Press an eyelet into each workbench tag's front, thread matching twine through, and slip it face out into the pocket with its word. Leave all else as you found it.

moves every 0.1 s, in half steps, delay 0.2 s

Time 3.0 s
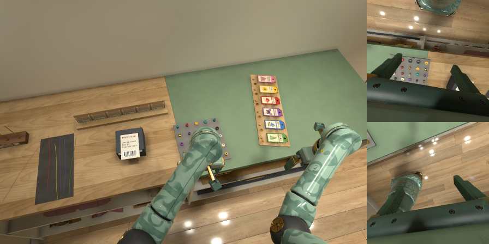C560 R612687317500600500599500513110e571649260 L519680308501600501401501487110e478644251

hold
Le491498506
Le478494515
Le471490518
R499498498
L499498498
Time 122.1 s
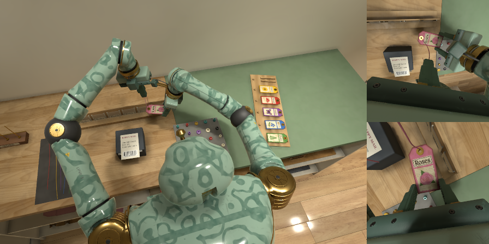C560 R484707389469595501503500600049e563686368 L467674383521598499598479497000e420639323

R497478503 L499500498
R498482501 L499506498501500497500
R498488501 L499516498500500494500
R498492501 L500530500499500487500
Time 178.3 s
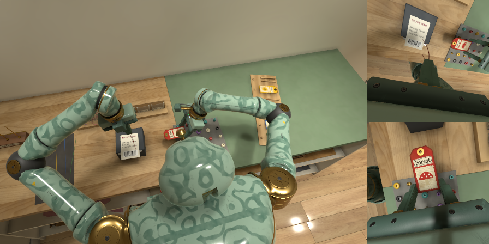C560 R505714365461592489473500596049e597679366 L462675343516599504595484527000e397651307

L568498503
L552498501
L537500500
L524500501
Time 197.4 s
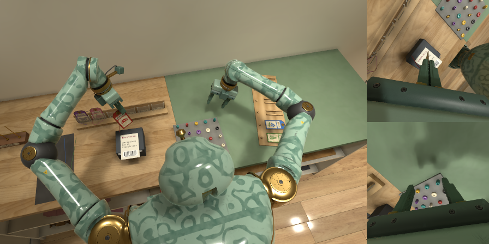C560 R547716406481598492594515469062e611666362 L444681369525596491553479418001e401649311

R560512564506578467500 L454500520517540526500
R562512563511578468497 L464500517513534521500
R561512562515578468500 L475498512509524516500
R561512560517576467500 L484498509506516510500
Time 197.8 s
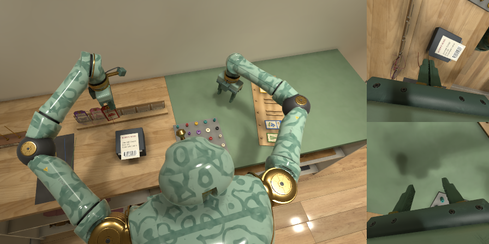C560 R560719419503600498563496422059e605662364 L435681374505600497529496404001e403643311

R561512560515576468500 L493498503
R554510554514568471500 L497498499501502502500
R540508540513554478500
R525504524509534486500
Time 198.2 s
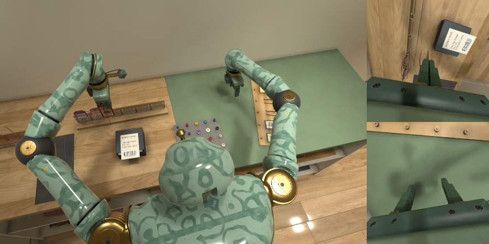C560 R573721431525597500513496401059e594661368 L432681375500600500522500402001e403642310

R513502510505516491500
hold
hold
hold
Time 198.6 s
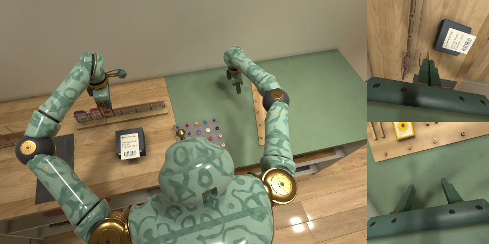C560 R577722435531595499496500400059e589662369 L433681375500600500522500402001e403642311

hold
hold
hold
B500495500
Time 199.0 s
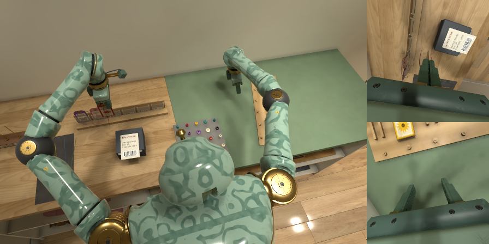C560 R577722435531595499496500400059e589662369 L433681375500600500522500402001e403642311

B499483500
B498469499
B497457498
B497450498
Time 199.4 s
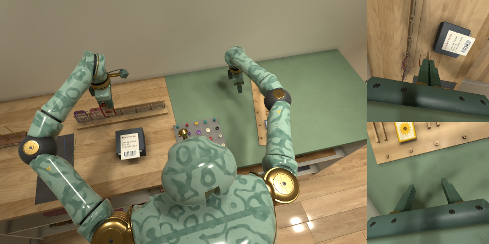C560 R582721436532595499497500400059e595662371 L438681376500600500522500402001e409642312

B497447499
B497452499
B498461499
B498473499
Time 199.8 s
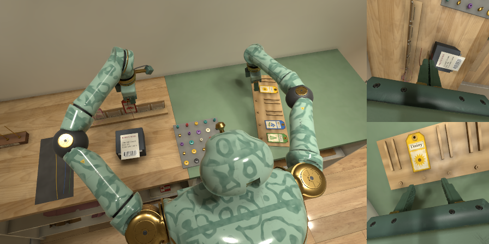C560 R605722440531595499496500400059e616662375 L461681381500600500521500402001e430642317

R496496500500500500500
hold
R495496498
hold
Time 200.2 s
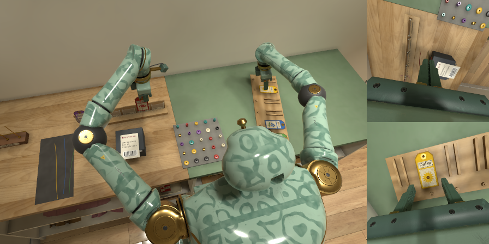C560 R612722442531595499496500400059e623662376 L468681383499600500521500402001e437642319

hold
hold
L499500498
hold
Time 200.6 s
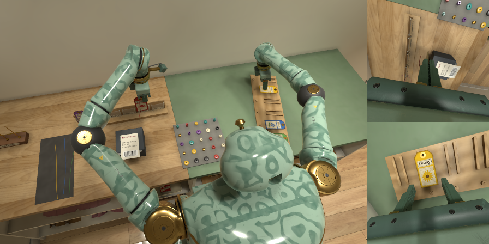C560 R612722442531595499496500400059e623662376 L467681383500600500521500402001e437642319

hold
hold
hold
L497510514
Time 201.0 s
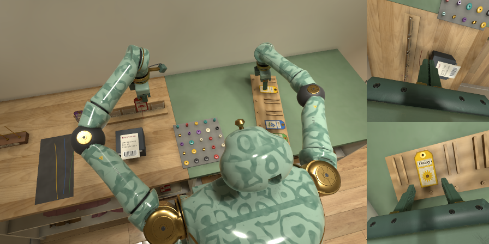C560 R611722442531595499496500400059e623662376 L467681383500600500521500402001e437642319

L492520529
L491524536
L493520531
L496512517
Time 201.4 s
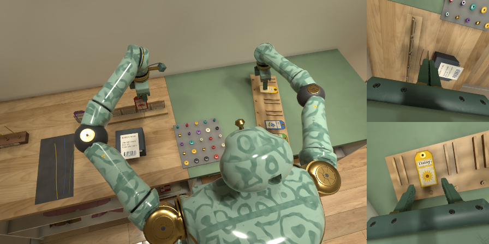C560 R611722442531595499496500400059e623662376 L466684387500600499521499402001e438643320

hold
L500498500503500501500
hold
hold
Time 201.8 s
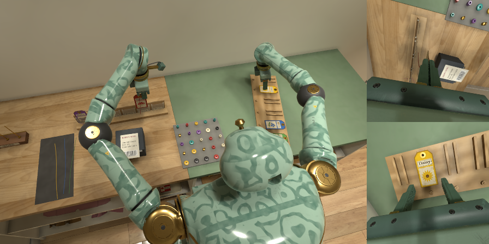C560 R611722442531595499496500400059e623662376 L465686390500600500521500402001e440645323

hold
hold
hold
hold
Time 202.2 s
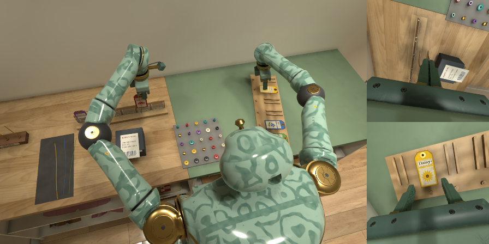C560 R611722442531595499496500400059e623662376 L465686390500600500521500402001e440644323

hold
hold
hold
hold
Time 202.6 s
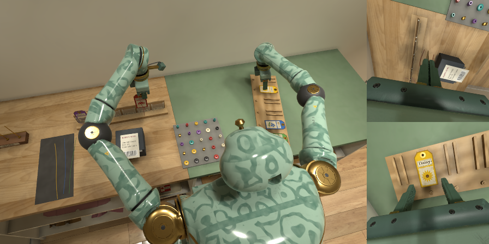C560 R611722442531595499496500400059e623662376 L465686390500600500521500402001e440644323

hold
hold
hold
hold
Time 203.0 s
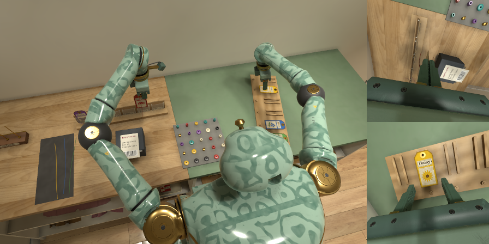C560 R611722442531595499496500400059e623662376 L465686390500600500521500402001e440644323

hold
hold
hold
hold
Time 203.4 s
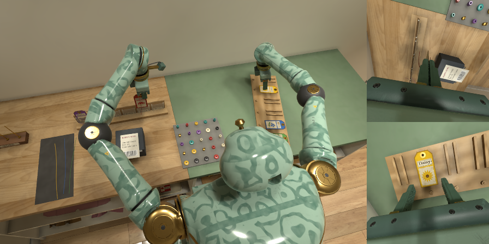C560 R611722442531595499496500400059e623662376 L465686390500600500521500402001e440644323

hold
hold
hold
hold
